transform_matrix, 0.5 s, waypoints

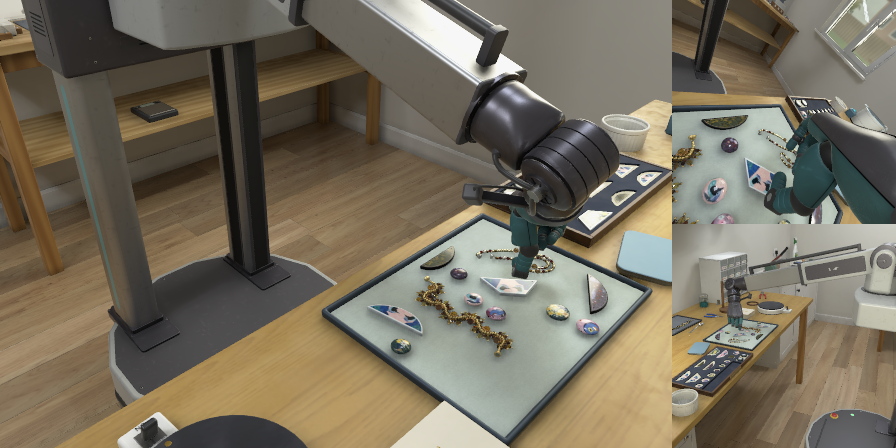R 696 39 795, -1 4 -100, -57 82 4, 17, tips 17 23 104, 17 73 105, 7 36 86, -9 32 78, -18 32 70. Base. Camera 989 -553 1234, -63 57 -53, 67 74 0
matrix: -0.824 -0.566 -0.011 0.696 -0.566 0.823 0.043 0.039 -0.015 0.042 -0.999 0.795; gripper: 0.017; thumb: 0.017 0.023 0.104; index: 0.017 0.073 0.105; middle: 0.007 0.036 0.086; ring: -0.009 0.032 0.078; little: -0.018 0.032 0.070
base: 0.000 0.000 0.000

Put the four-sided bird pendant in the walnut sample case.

matrix: -0.745 -0.666 -0.017 0.702 -0.667 0.745 0.029 0.020 -0.006 0.033 -0.999 0.752; thumb: 0.017 0.022 0.104; index: 0.017 0.072 0.105; middle: 0.007 0.036 0.087; little: -0.018 0.033 0.070
